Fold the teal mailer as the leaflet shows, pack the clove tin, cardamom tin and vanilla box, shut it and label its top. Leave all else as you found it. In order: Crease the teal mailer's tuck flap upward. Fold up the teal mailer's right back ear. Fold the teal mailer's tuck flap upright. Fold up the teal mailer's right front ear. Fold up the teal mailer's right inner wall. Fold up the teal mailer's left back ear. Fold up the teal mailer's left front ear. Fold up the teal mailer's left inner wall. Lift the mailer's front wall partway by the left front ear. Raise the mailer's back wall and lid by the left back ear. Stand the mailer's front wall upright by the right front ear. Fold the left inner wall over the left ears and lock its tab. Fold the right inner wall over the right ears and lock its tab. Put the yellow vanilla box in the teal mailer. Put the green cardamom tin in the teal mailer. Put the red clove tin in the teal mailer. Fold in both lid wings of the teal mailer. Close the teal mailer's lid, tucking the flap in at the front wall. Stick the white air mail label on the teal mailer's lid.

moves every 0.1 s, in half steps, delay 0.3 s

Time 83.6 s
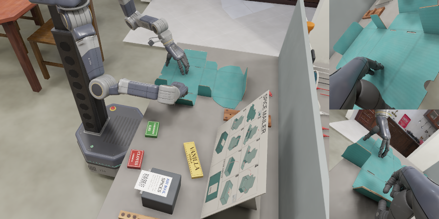C546 R507719485509597523533476591007t517529606i518558608m506543574r490540566l479539560e429691474 L508728553502600499424502565096t516512623i521394624m503384624r487393622l472396602e448699635

R513450542483500506500t500504499i500498498r500500499 Lm500509502
R514452551484500508500t500510497i501494495m500500497r500500497l500500498 Lm501511503
R518460558482500508500t501512496i502492495e534480493 Lm501512503
R519470560479500507500t501510496m500500497r500500497l501500497 Lm501514503
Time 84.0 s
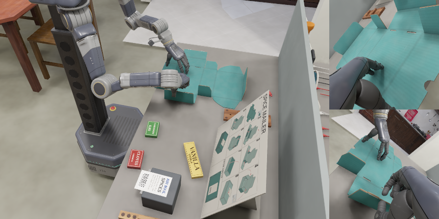C546 R508710491505599513533486593006t518527606i519552608m506543574r490540566l479539560e431690474 L508728553502600499424502565096t516513623i521394624m503385624r487393622l472396602e448699635

R515480557483500506500t500502503i499503504m500500503r500500502l500500502 Lt504490503m501516504
R514488549486500504500t499502503 Lt504489503m501517504
R510494537490500502500t500503502l500500502 Lm501519504
R507498525495500503500t500505500 Lm501520504
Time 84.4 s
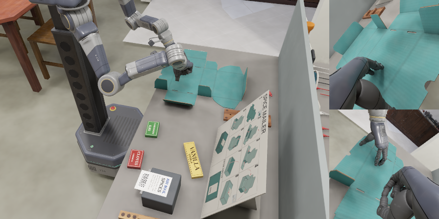C546 R512702503500600498534502594000t518537604i520548605m506543571r490540563l479539557e439686473 L508728553502600499424502565096t516513623i521395624m503385623r487393622l472396602e448699635

R504502514t500506500 Lt503488504m501522504
R503502505t501507496i502493496m500500499r500500499l500500499 Lt503487504m501523504
Rt501505496i501494496m500500497r500500497l501500497 Li499498499m501525504
Rt501501498i500497498 Lt502486504m501526504
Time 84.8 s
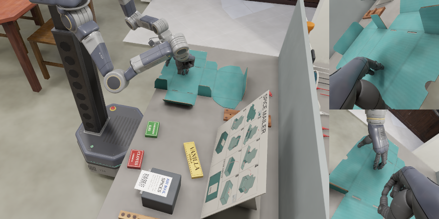C546 R513701510497600492534509594000t517539607i519552608m506543574r490540566l479539559e444684474 L508728553502600499424502565096t516514622i521395624m503386623r487393622l472396602e448699635

Ri498498499m500500497r500500497l501500497 Lm501527504
Ri500499499m500500497r500500497 Li500496499m501527504
R498500501m500500497r500501498l500501498 Lt502485504m502526503
R496498502 Lm502526503
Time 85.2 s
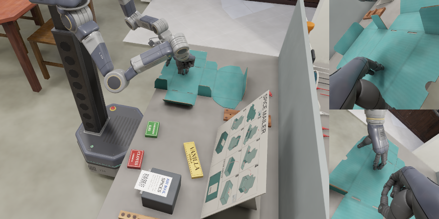C546 R514701510497600492534508594000t517540606i520551608m506543571r490540563l479539557e444684475 L508728553503600498424503565096t516514622i521396625m503389624r487393622l472396602e448699635

Rt500502499 Lt501484504i501500500
Li500501500
Lt500483504
hold
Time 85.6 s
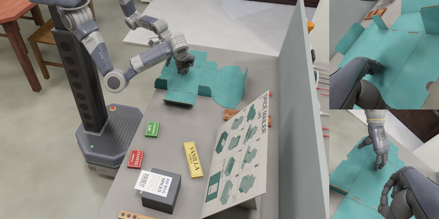C546 R513701511498600492534508594000t517540606i520551607m507543568r490541561l479540555e444684475 L508728553504600498424504565096t517514622i521393624m504394625r487393622l472396602e447700635

R501502493t501501499i500499499 Lt500483504m502517502
R496506478507500497500t500496500i499505500m500500502r500500502l500500502 Lm502517503
R490510458515500495500t500490500i498513500l501498503 Lt499482504m502516503
R486512440523500492500t500488500i498516501m500500502 Lm502515503
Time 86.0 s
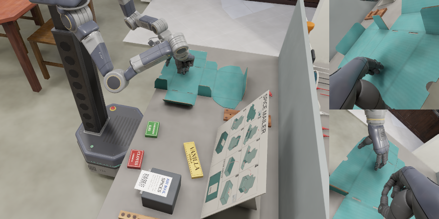C546 R513701510498600492534508594000t517540606i520551607m507543568r490541561l479540555e444684475 L508728553504600498423504564096t517514622i521394624m504398625r487393622l472396602e447700635

R484514431526500490500t500489501m500500502r500500502l500499503 Lt499482504m502514503
R484518426529500491500t500494500m500500504 Lt499482504m502513503
R485520423529500491500r500500502 Lt498482504
R483524424529500491500r500500502 Lm502512503
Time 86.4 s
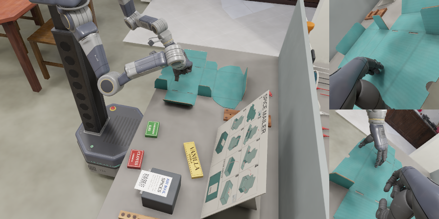C546 R510702501503600505534494594010t517530606i518565608m507543570r490541563l479538557e438687474 L508728553504600498423504564096t516513623i521394624m504398625r487393622l472396602e447700635

R484528431528500489500 Lt498481504m502511503
R487534438528500489500t500501500i500499499 Lm502510503
R491540451525498493500
R497546475517498494500 Lm503509503
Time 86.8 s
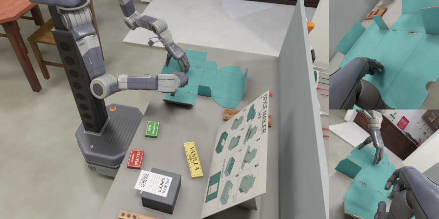C546 R506707485510596528532471590015t517526606i517568608m507543574r491540565l479539559e431689472 L508728553504600498423504564096t516513623i521394624m504398626r487393622l472396602e447700635

R501542493510500498500 Lm503508503
R503524501
R503508501500500500500 Lt498481504m503507503
Lm503506503
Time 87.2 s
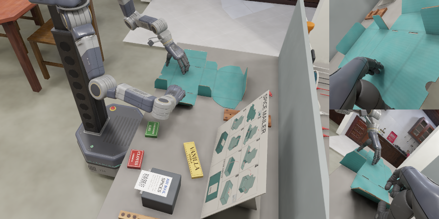C546 R504715477516589544529454584014t517526606i517567607m507543574r491540566l479539559e430689471 L508727553504600498423504564096t516513623i521394624m504397626r487393622l472396602e447700635

hold
Lm503505503
hold
R506502499 Lm503504503
R508502498 Lm503504502
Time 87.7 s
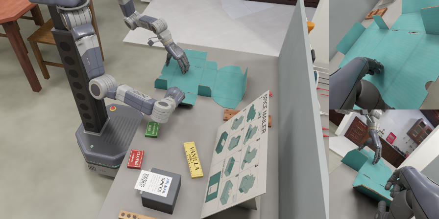C546 R504717478516588544529453583014t517526606i517567607m507543574r491540566l479539559e430689471 L508727553504600498423504564096t516512623i521394624m504396626r487393622l472396602e447700635

Lt497483504m503503502
hold
Lm503502502
R502504499t500501500i500499500
R505514506t500504500i500495500e493502499 Lt497484504m503501502
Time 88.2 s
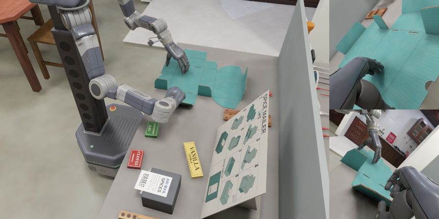C546 R505717477516588544529453583014t517526606i517567607m507543574r491540566l479539559e430689471 L508727554504600498423504564096t515511623i521394624m504396626r487393622l472396602e447700635

R508528516496500502500 Lm504501501
R508526516493500503500t500504500i500495500 Lt498485503m504500501
R507514510491500504500i500495500
R505506506487502506500t500502500i500495500 Lm504499502
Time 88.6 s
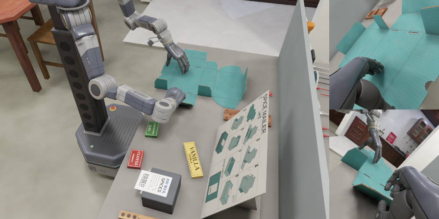C546 R505719479516589544529454584011t517529606i518565608m507543574r491540566l479539559e430689471 L508727553504600498423504563096t515511623i521394624m504396626r487393622l472396602e447700635

R504504505485500505500t500502500i500495500 Lt495485503
R503502501488500503500t500503500i500495500 Lt497486503m503499502
R504502500495500503500t500503500i500495500 Lm503499502
R504498505495500503500t500503500i500495500 Lm503498502
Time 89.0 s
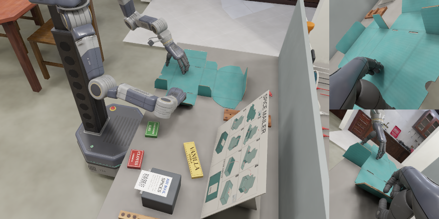C546 R506722481513592536531462587004t517532606i518559608m507543574r491540566l479539559e429690472 L508728554503600498423503563096t515511623i521394624m504395625r487393622l472396602e447700635

R506494513491500504500t500503500i500496500
R507492521489500505500t500499499i500499499 Lt497487503
R510490526487500506500t501507496i501493495m500500498r500500499l500501499 Lm503497501
R509484524489500505500t502513492i503488491m500500497r500500497l501500497
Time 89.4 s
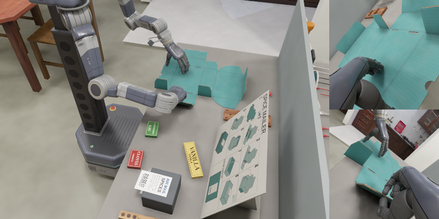C546 R506721481511595530532468589000t517535607i519554608m507543574r491540566l479539559e429691473 L508727554503600498423504563096t515511623i521394624m504395625r487393622l472396602e447700635

R509478520491500504500t503517490i504485489m500500497 Lt497488503m503496501
R510468522489500505500t502515491m500500497r499500497l501501497
R511454528485500505500t502516491i503484489m500500497r499500497l501500497
R513448538483500506500m500500497l500500498 Lt497489502m503495501
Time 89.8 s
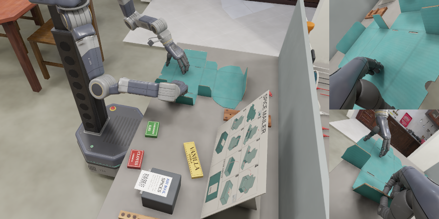C546 R507718486508597522533477592000t517537605i519552607m507543572r491540564l479539557e429691474 L508728554503600498423504563096t515511623i521394624m504395625r487393622l472396602e447700635

R516450550484500508500t503517491i504483488m500500497r500500497l500500498
R518460558484500508500 Lt498489502
R519468560481500507500i504483486m500500497r500501497l500501498 Lt498489502m503494501
R519478555481500507500
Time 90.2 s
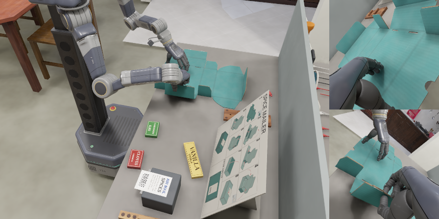C546 R509708493504599510533489594000t517538605i520551608m507543568r490540561l479539554e433689473 L508728554503600498423504563096t515511623i521394624m504395625r487393622l472396602e447700635

R516488550485500505500 Lt498490503
R513496538491500504500t503517490m500501498r500501498l500501499e521486503 Lm503493501
R510500526495500503500e513490500
R508502514
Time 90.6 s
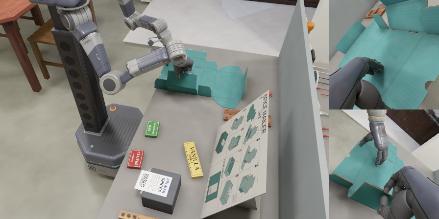C546 R512701506499600494534506594000t517538606i519551609m507543565r490541558l478540552e442685474 L508727554503600498423503563096t515511623i521394624m504395625r487393622l472396602e447700635

Rm500501499r500502499l500501499 Lt498491502m503492500
R504504500 Lm503492500
Lm503491500
Lt498492502
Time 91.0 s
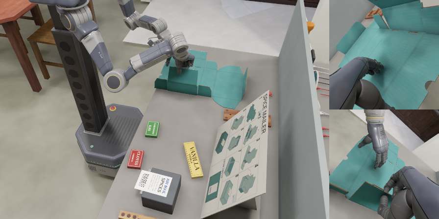C546 R513700510498600491534509594000t517538605i519551609m507545563r490543556l478542551e444683474 L508727554503600498423504563096t515511623i521394624m504395626r487393622l472396602e447700635

hold
Lt498493502
Rt502514492i504485488 Lm503490500
Rt502513494i503487492m500499501
Rt502505507i500500507m499496511r500499501 Lt499493502m502496500
R504504500t500483519i499523518m498507541r500498504l500499501 Lt500493502m502499500
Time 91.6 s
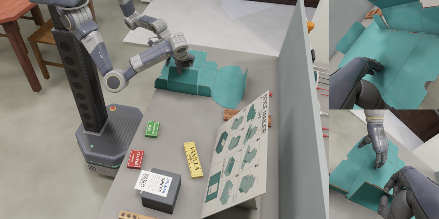C546 R513700510498600491534509594000t517538605i519551609m507545563r490543556l478542551e444683474 L508728553503600498423503564096t514511623i521394624m505391625r487393622l472396602e447700635

Rt497460518i502546515m498538558l501498503 Lt500494502
Rt496453509i504547506m498562548r500498505l501497505 Lt501493502m501504501
Rt498471500i505528498m501548521r500499506l501499504 Lt501493502i500502501m500507502
Rt500484497i504511498m502524503l500499503 Lm499509502
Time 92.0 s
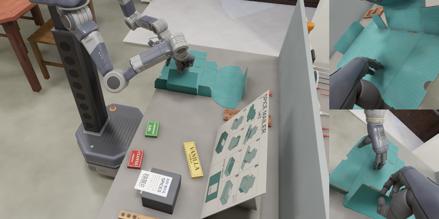C546 R513701510498600492534509594009t518530620i518565624m505543590r490542558l478541551e444683474 L508728553502600499423502564096t513512623i521394624m506385624r487393622l472396602e448700634

Ri502505499m502512499r500500504 Lt501493502i500501501m499511503
Rl500500502 Lt502492502m499512503
Rt500499500 Li500499500m499514504
Rl501500502 Lt502491503m498516504
